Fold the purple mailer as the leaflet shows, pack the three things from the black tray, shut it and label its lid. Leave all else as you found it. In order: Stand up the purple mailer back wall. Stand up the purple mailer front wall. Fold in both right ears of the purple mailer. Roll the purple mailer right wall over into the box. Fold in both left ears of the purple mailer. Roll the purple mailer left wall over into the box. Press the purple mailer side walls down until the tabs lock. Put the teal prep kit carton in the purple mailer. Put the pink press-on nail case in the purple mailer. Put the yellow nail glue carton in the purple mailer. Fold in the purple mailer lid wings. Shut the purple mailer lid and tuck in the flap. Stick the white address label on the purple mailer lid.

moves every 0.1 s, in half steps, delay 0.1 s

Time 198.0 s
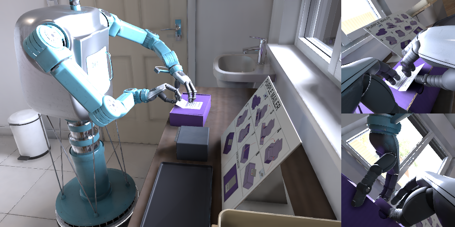C527 R503627527584550479549413488007t516535623i521557624m504557625e434610470 L511631535503594467434526571074t516499624i521410626m505412624e467580634

R475492506 Lm498508501
R474488508t497498500 Lt499494500
R480492507 Lt499492501m498504501
R492496504t499501499i500501500m500503500 Lt499492501m498504501
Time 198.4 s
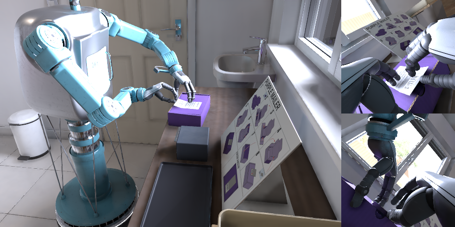C527 R499625528584550479549413488009t514533624i521557624m504557625e433611470 L510631535503594467435526571074t516501624i521410626m505414625e466580634

Rt501501500i500502500 Lt499492501m498503501
Ri500502501 Lt499491501m497502502
Lm497501502
Ri500501501 Lt499491500
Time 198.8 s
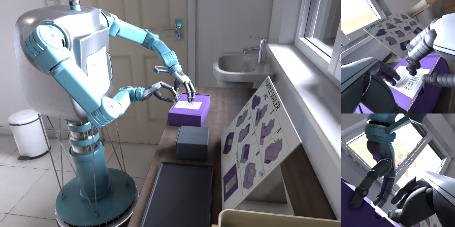C527 R498625528584550479549413488011t514534624i521560625m504560625e433611470 L510631535503594467435526571073t515499624i521410626m504413625e466580634

Lt499492500m498502501
R504502501 Lt499492500m498502501
Rm500501501 Lm498502501
Lt499493500m498502501
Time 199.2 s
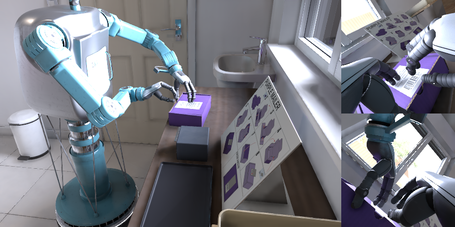C527 R499625528584550479548413488011t514534624i521560626m504560625e433611470 L510631535503594467434527571071t515496624i521410626m504411625e466580634

hold
Lm498502501
R508494503502500504500 L503514502510500513500t499495500
R518480506505504514500 L503508502520502523500
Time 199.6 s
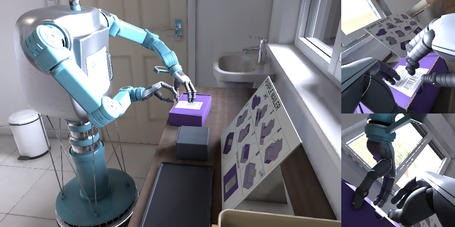C527 R499625528584550479549413488012t515534624i521560626m504561626e433611470 L510631535502595468434526571071t515495624i521410626m504410625e466580634

R529480505505506519500 L502504501528502529500m499502501
R535494497506506522500 L502502501528504532500t499496500
R533510493505506519500 L500502500530504533500t499497500
R526518492503506515500e510492507 L497502500530504533500t499500500
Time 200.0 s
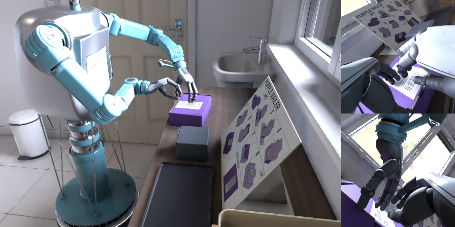C527 R504623528575562478559421483012t515534624i521560626m504561626e435610472 L511628535486597483433504575068t514492624i521410626m503409625e473574629

R516522495503504510500 L494504501524504528500t501504500
R511522496 L492510504515502517500t501505500
R503518500500500503500 L497514500m501504502
R496508502t501499501 L508516493
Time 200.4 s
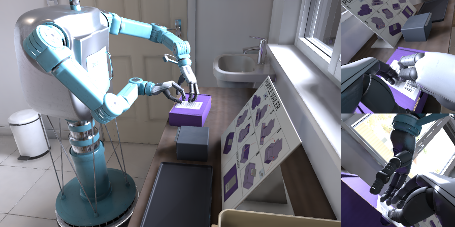C527 R507627527571566477563425480010t515536624i521560626m504561626e436609473 L511626535474596494435487575072t515495624i521410626m503408625e479570622

R493504502 L518514486m501504501
R493504502t500495502 L522514484
R490504503t500494502 L526512482m500494501
R490504503t500492502 L527508481m499488502
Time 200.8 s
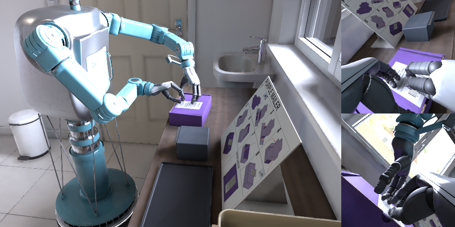C527 R506628528571567477564426480008t515538624i521560626m504561626e435610473 L515627532473596495435485575066t515496624i521410626m505421624e480570618

R493504502 L521508486m499485503
Rt500491502 L510508493m499484502
Rt499490502 Lm499482502
Rt499489502 Lm499480502
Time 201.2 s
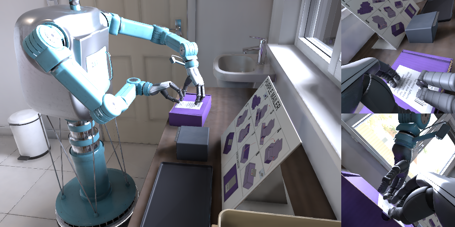C527 R505628528571567477564425480008t516537624i521560626m504561626e434610474 L518627529473596496435485575067t515497624i521410626m505419624e482570613

Lm499479502
R501494498t499488502 L500500503m498479501
R500476497 L502480504m498479501
R500462493t499490501 L504462508500498500500m498483499e504476511
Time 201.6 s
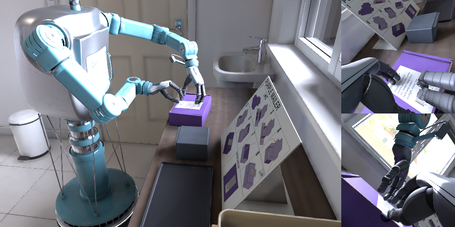C527 R504626528571567477564426480014t515532625i521560626m504561626e435610473 L518625530473596496435485575074t515497624i521410626m504405626e482570614

R500454490503498502500t500499500 L505450516496494495500m500500499e499472527
R503456480505494506500t501504499i500501500m500501500 L514450538493490490500t500503500i500497500m501509500e488476546
R509460462506492512500t501506499 L525452562491488486500m501511500
R516462437507492513500t500503499i500503500m500503500e512482429 L540454589489486484500t500505500i500495500m501504500
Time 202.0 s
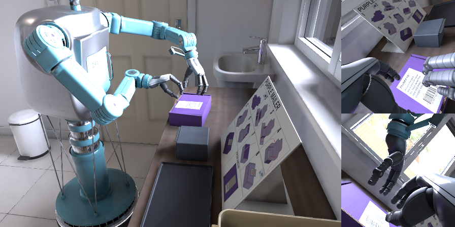C527 R505617525569570481567429480018t515528625i521561626m504561626e437609469 L521615535478597491431491571078t515498624i521408626m503402625e482565619

R520464417507492513500e507478412 L549458610489486484500t500504500
R527466399507492513500t500497500i500505500m500504500e498472398 L543468596493488487500
R530468385507492513500e488464387 L522484550496494492500
R524474403506494509500
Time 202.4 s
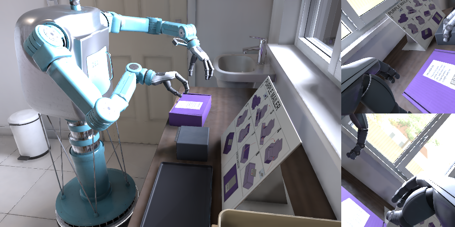C527 R509610507562578489575437481021t515529625i521565626m504565626e437604451 L530608554490598483424504565084t515503624i521404626m504404625e473562635

R513488450 L501500498
R503498490500500503500
hold
R500500500
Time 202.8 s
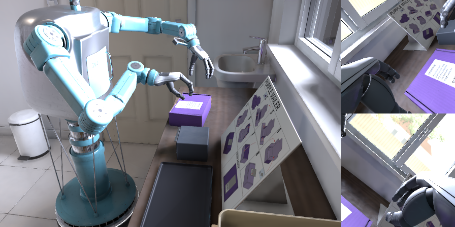C527 R511608497559580492578440481024t515527625i521566626m504566626e435600439 L530607555490598483424504565084t515503624i521404626m504404625e473561636

hold
hold
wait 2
R497502500
hold
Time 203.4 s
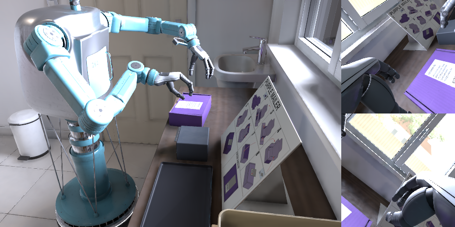C527 R511608497559580492578440481024t515527625i521566626m504566626e435600439 L530607555490598483424504565084t515503624i521404626m504404625e473561636

hold
hold
R501474498 L502476501
R499452494m500501500 L502452504i500499500m500499500
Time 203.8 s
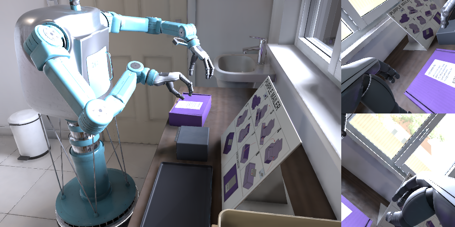C527 R511608497559580492578441481024t515527625i521566626m504566626e435600439 L530607555490598483424504565084t515503624i521404626m504404625e473561636

R497460488502498501500 L501458511500498497500
R493484477504496505500t500499500i500501500m500501500 L503484522496496495500t500503500i500497500m500497500
R488500450504496508500t500497500i500503500m500502500e476482446 L512502550494492491500
R478514423504494511500t500498500i500502500e450474417 L523516578493490490500i500498500
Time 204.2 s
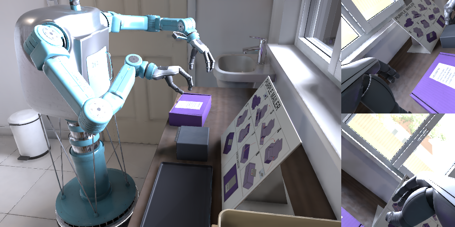C527 R510601493557582495580443481025t515527625i521567626m504567626e436598437 L532600558494598481423507563088t515504624i521402626m504402625e472559638

R469530393507494510500t500495500i500505500m500505500e417464394 L530532606493490490500t500504500i500497500m500496500
R466540383507494510500e399454392 L532542616494492491500t500503500i500497500
R477528422 L522530580498494493500
R492510471500498503500 L510512530
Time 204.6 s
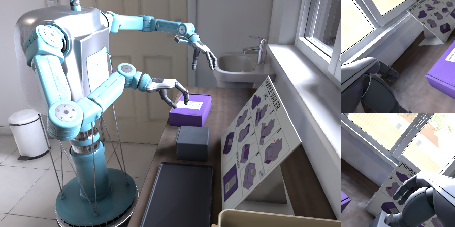C527 R503607472551586500584449482035t515522625i521572626m504572626e420591417 L538607579502597477420515557096t515509624i521398625m504398625e462560648

R500502497
hold
hold
hold
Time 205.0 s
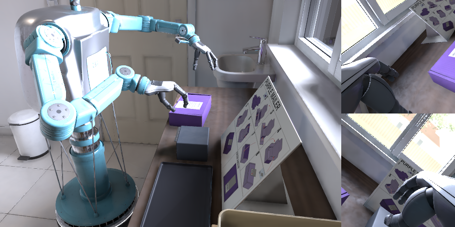C527 R503608471551586500585450483036t515522625i521572626m504572626e417588414 L539608581503597477419516557096t515509624i521398625m504398625e460560649

L500500500
hold
hold
hold
